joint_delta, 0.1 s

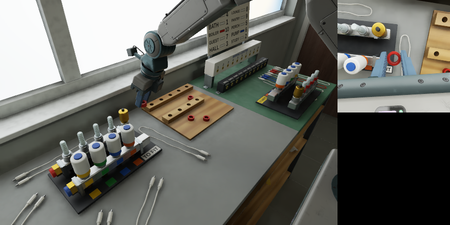R joints -17 40 -10 89 14 31 -13, 694 123 176, 34 8 -94, 22 -97 0, 27. Torso joints 555. Base. Camera 189 502 571, 57 -58 -58, -71 -70 0

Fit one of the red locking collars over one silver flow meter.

R447522493429483548542497 B500500500
